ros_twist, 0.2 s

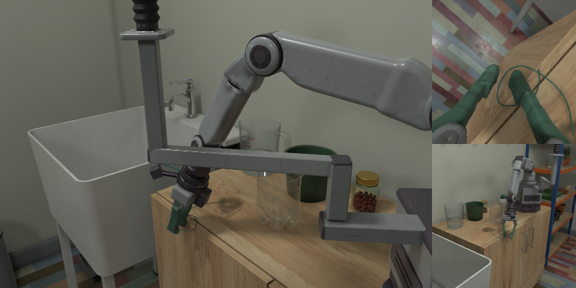R 253 508 10, 11 35 -93, 95 -31 0, 17. Camera -526 299 519, 92 13 -37, 13 -99 -3

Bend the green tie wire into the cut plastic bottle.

twist: {linear: {x: -0.006, y: -0.009, z: -0.012}, angular: {x: 0.00, y: 0.00, z: -0.05}}
gripper: {position: 0.017}
